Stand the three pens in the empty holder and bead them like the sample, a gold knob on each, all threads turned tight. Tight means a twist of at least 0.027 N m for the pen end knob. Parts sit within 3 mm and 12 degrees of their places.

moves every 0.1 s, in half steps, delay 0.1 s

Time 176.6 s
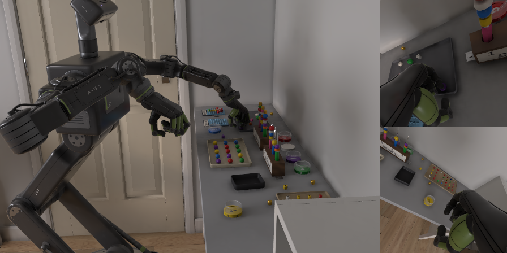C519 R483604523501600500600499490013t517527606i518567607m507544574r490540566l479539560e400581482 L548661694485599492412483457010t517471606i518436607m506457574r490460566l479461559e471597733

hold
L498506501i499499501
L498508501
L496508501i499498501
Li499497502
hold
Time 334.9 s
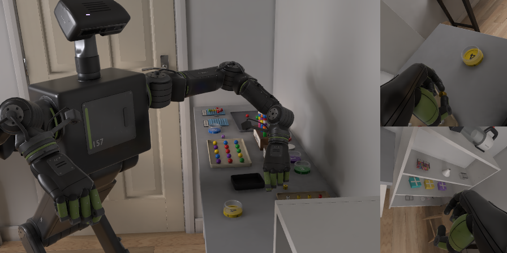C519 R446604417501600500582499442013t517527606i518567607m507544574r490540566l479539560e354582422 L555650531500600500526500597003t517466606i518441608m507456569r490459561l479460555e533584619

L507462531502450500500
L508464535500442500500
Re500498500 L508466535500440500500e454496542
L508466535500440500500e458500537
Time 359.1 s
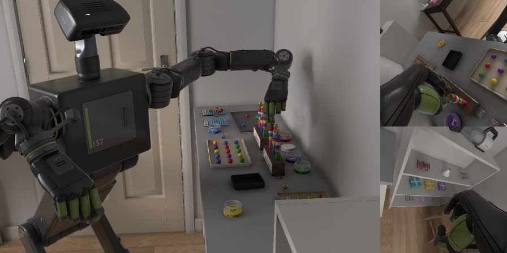C519 R446604418501600500582499442013t517527606i518567607m507544574r490540566l479539560e354582422 L569623611500600499541501591004t515464624i524446625m506444625r490457556l478458551e510575639

Lt500501500i500499500m500499500
Lt500503500i500497500m500497500
Lt500504500i500496500m500495500
Lt500507500i500491500m500492500r500500503l501502502
Lt500504500m500494500r500501504l501503503
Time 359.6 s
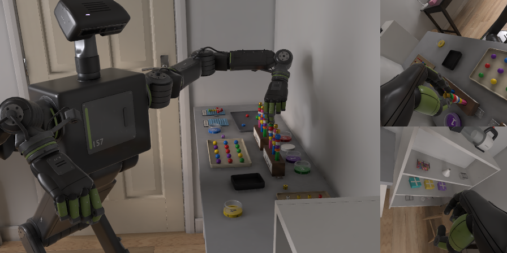C519 R446604418501600500582499442013t517527606i518567607m507544574r490540566l479539560e354582422 L569623611500600499541501591011t515467625i524443626m506441625r490457556l478458551e510575639

Lt500501500i500495500m500497500r500502507l500502505
Lm501500500
Lr500500504l500500502
Lr500500502l501500502
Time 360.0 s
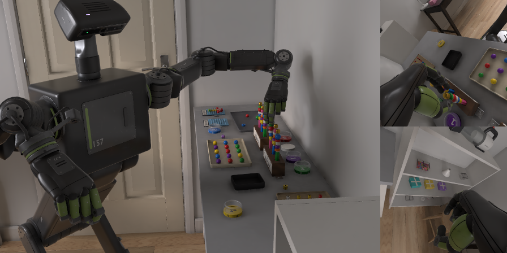C519 R446604418501600500582499442013t517527606i518567607m507544574r490540566l479539560e354582422 L569624611500600499541501591020t515471625i524436626m506435625r490459562l478461556e510575639

L500498498500478500500r500500502
L500498498502450500500l501500502
L498496500500426500500i500501500r500500502l500500502
L498496501500412498500
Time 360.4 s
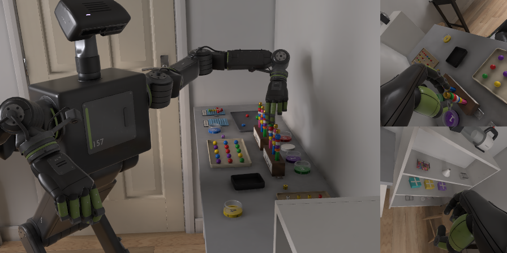C519 R446604418501600500582499442013t517527606i518567607m507544574r490540566l479539560e354582422 L570624611499600500523500597020t515470625i524436626m507436625r490459565l479461558e506574641

L498496500500404498500
L499498498500402500500
L499496498498402500500
L500496498499402498500
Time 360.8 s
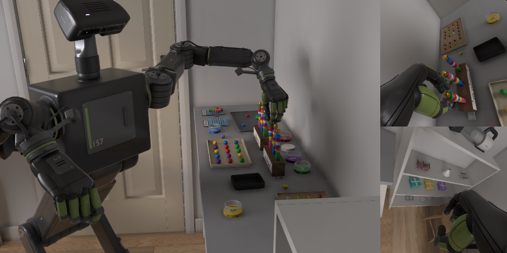C519 R446604418501600500582499442013t517527606i518567607m507544574r490540566l479539560e354582422 L569624611499600501454499589019t515470625i524437626m507436625r490459566l478461559e488568646

L500496498500416498500
L501496496500432498500
L503496497500438498500
L503496497499448498500
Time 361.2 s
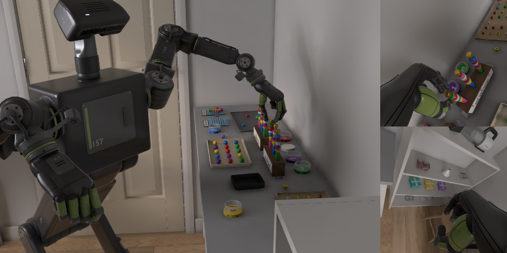C519 R446604418501600500582499442013t517527606i518567607m507544574r490540566l479539560e354582422 L569624611500600501410499544019t515470625i524437626m507436625r490459566l478461559e480550642

L501498496498456500500e531414438
L501498496498462500500e534430439
L501498496498466500500e534440439
L499500498498466501500e525466461
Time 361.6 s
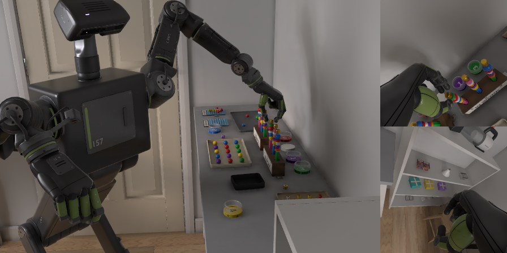C519 R446604418501600500582499442013t517527606i518567607m507544574r490540566l479539560e354582422 L569623611500600500401500510019t515470625i524437626m507436625r490459566l478461559e486530628

L499502498500464502500e504502501
L500500500500448500500
L502498500500428500500
L504498501500414500500
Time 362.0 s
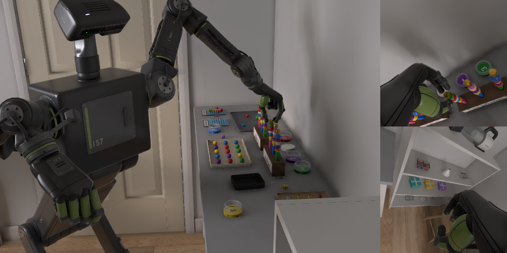C519 R446604418501600500582499442013t517527606i518567607m507544574r490540566l479539560e354582422 L569624611499600500402499479019t515470625i524437626m507436625r490459566l478461559e489528626

L502500499500406500500
L502500499500404500500
L500500498500402500500
L500500500500408500500t500495500i500506500m500505500
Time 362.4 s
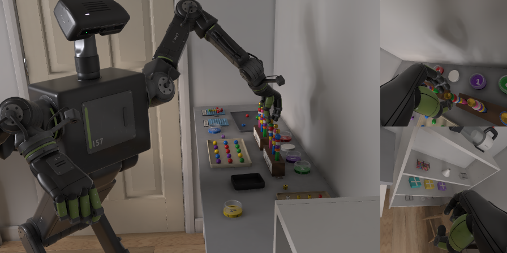C519 R446604418501600500582499442013t517527606i518567607m507544574r490540566l479539560e354582422 L570623611500600500438500422019t515470625i524437626m507436625r490459566l478461559e500531624

L500500500500422500500e558516476
L498500500500444500500t500495500i500506500m500506500
L498500500500474500500t500495500i500506500m500506500
L498498500500506500500t500499500i500506500m500506500
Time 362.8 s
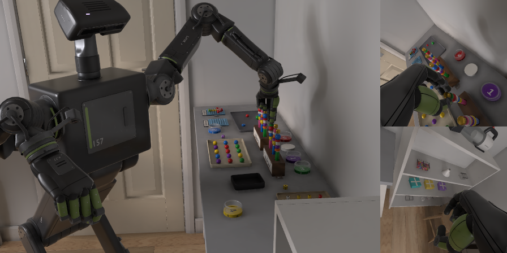C519 R446604418501600500582499442013t517527606i518567607m507544574r490540566l479539560e354582422 L570624611500600500492500400010t515466625i524442626m507441626r490459566l478461559e512534619

L498498500500538500500t500496499i499503499m499502499
L500498502500564500500t501488496i498504498m499503497r500500498l501499498
L500498502500586500500t501481493i498505497m499505496r500500497
L498498500500596500500t501481493i498507496m500507496l501500497
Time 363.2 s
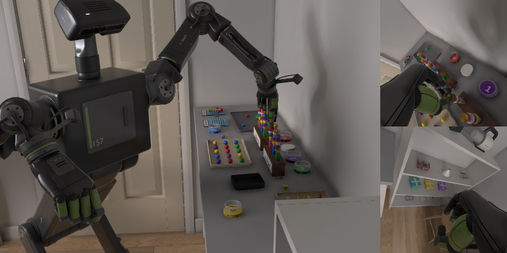C519 R446604418501600500582499442013t517527606i518567607m507544574r490540566l479539560e354582422 L570624611500600500468500405007t516465625i524445626m506443625r490459566l479461559e507533621

L498498500500598500500i498509496m500509496r500500497l500500498e428488523
L498496500500594500500t500484494r500500497l500500498
L498496500500590500500i498509497r500500497l501500498
L499498498500582498500r500500497l501499498e468484496
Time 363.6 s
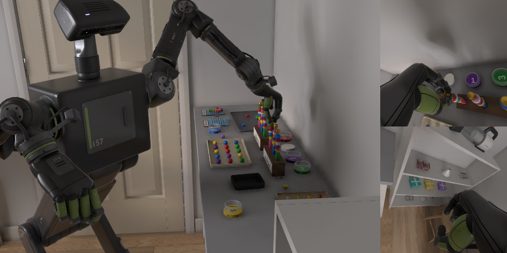C519 R446604418501600500582499442013t517527606i518567607m507544574r490540566l479539560e354582422 L569624611499600500413499451005t516463624i524445625m506442625r490459562l479460556e492530626

L500498498500562498500
L502496500500544498500r500499497l500500498e500486485
L504496501500536498500t500486496i498507498m499508497l500500498e484520523
L503496503500536498500t500489496i499506498m499507497r500499497
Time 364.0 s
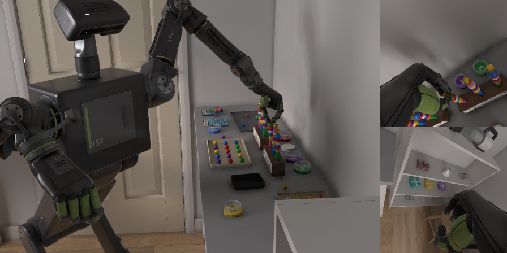C519 R446604418501600500582499442013t517527606i518567607m507544574r490540566l479539560e354582422 L569624611500600500400500498005t516463624i524445625m506442625r490459559l479460553e488527624

L500500502500536500500l500499499
L498502501502544500500r499499498l500499499
L498502500502554500500
L501500496502562500500
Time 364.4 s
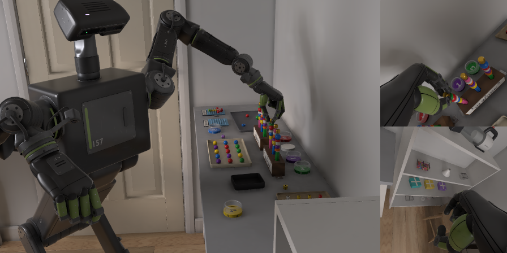C519 R446604418501600500582499442013t517527606i518567607m507544574r490540566l479539560e354582422 L569624612500600500404500527005t516464624i524445625m505443625r490458556l479459551e481543638

L501500496502572500500
L500500498502586500500
L500500498502598500500e556570506
L500500498502600500500t499486495r500499500l500499500
